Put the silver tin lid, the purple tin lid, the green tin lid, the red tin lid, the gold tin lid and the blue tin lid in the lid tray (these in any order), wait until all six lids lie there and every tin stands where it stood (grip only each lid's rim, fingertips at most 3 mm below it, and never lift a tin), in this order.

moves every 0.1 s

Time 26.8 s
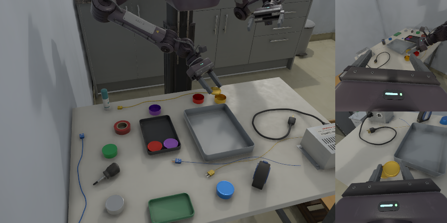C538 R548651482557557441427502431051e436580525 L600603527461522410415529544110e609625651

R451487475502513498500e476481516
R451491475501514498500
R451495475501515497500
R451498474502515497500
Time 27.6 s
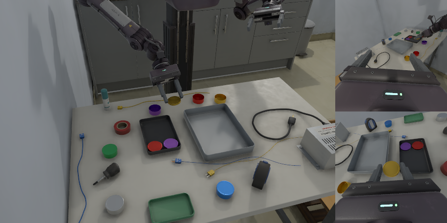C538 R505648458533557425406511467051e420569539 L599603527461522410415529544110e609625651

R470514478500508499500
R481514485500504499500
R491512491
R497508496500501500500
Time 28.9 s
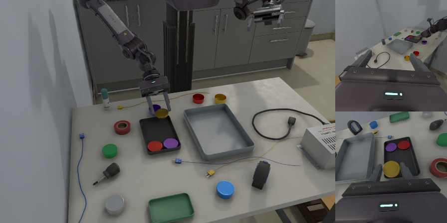C538 R495655450528557423404513475051e422572537 L599603527461522410415529544110e609625651

R501500499502499500500
R502501497505498499500
R502503495508498498500
R502505495510498498500
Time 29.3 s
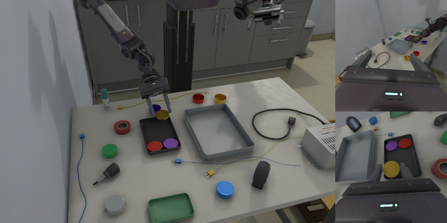C538 R496657448531563429405517474051e422571537 L599603527461522410415529544110e609625651

R502506496510498497500
R501506499510498497500
R500505500508499498500e506498492
R500506500506499499500
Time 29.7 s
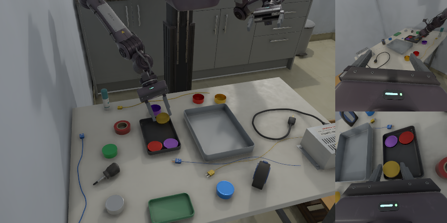C538 R496660447535571438406524475051e424571534 L599603527461522410415529544110e609625651

R501507500504499499500
R500508501503500500500
R500506501501500500500
R500504501
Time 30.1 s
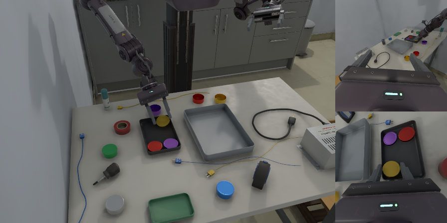C538 R496663446536573442407526475051e426572532 L600603527461522410415529544110e609625651

hold
R501500501
hold
R500499501
R500499501500500500515
R500499501500500500506
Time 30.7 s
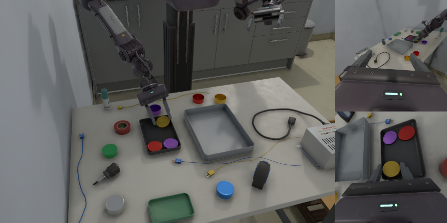C538 R496664446536573442407526475051e426572532 L599603527461522410415529544110e609625651

hold
hold
hold
hold
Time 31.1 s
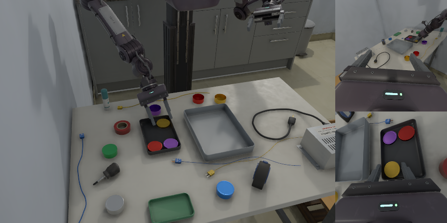C538 R496664446536573442407526475057e426572532 L599603527461522410415529544110e609625651

R500497501
R500492501
R501485501499500500500
R504478499496499502500
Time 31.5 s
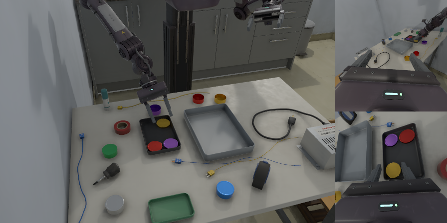C538 R497660446535572441407525475057e425571533 L599603527461522410415529544110e609625651

R507474495492498505500
R513474490489498507500
R517477486487498508500
R519481485486498508500
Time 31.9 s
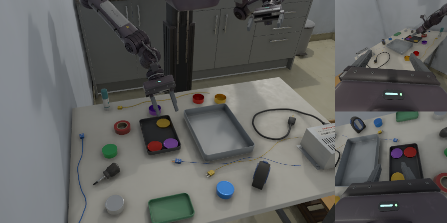C538 R503649441530565430406510468057e426570532 L600603527461522410415529544110e609625651

R518484486488498507500
R516485487491499505500
R513486488494500503500
R510489492497500501500
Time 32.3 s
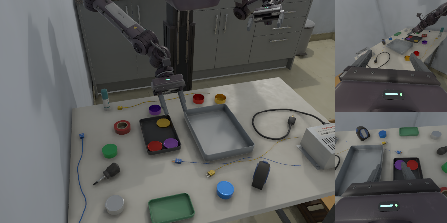C538 R509644435527558423406500467057e430572528 L600603527461522410415529544110e609625651

R506492496
R502495498
hold
hold
hold
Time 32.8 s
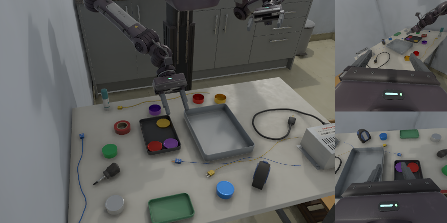C538 R510642434527558423406500467057e431572527 L599603527461522410415529544110e609625651

B502500500
B509500500
B520500500
B530500500
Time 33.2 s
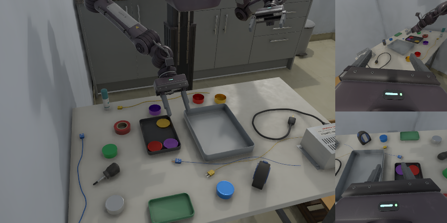C538 R511641431527557423406500467057e433572523 L601603524461521410415530544110e611625647

B538500501
B544500501
B548500501
B550499500
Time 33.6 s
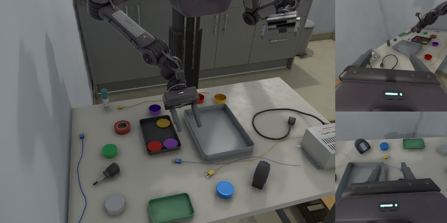C538 R519642413528558423406500466057e440572505 L609604505462522410415529543110e618625630

B550499500
B548500501
B543500501
B537500500
